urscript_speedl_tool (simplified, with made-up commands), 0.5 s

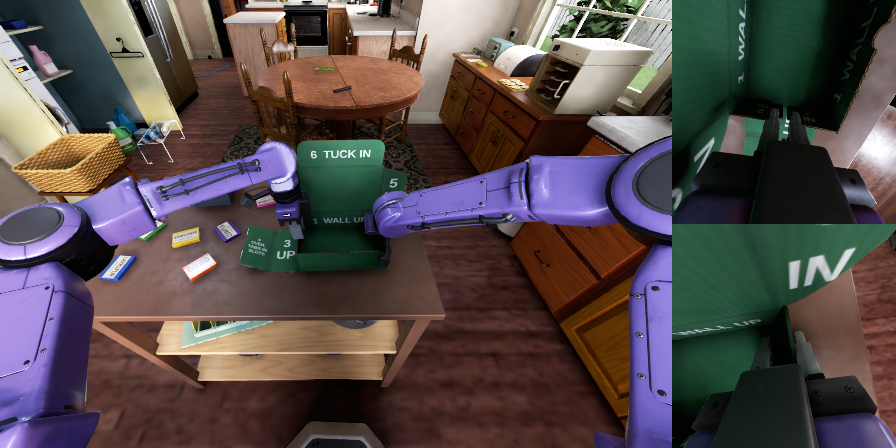R 118 507 478, 1 81 59, 100 -4 5, 32. L -97 477 441, 9 100 3, 4 3 -100, 16. Base. Head 2 46. Camera 1351, 0 71 70, 100 0 0

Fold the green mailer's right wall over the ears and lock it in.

right: speedl(in_tool([-0.006, 0.012, 0.007, -0.01, 0.01, -0.01]), a=5)
right: rq_move(199)
left: speedl(in_tool([0.000, 0.000, -0.002, 0.00, 0.00, 0.00]), a=5)
left: rq_move(207)
set_base([0.000, 0.000, 0.000])
set_head([0.00, 0.00])
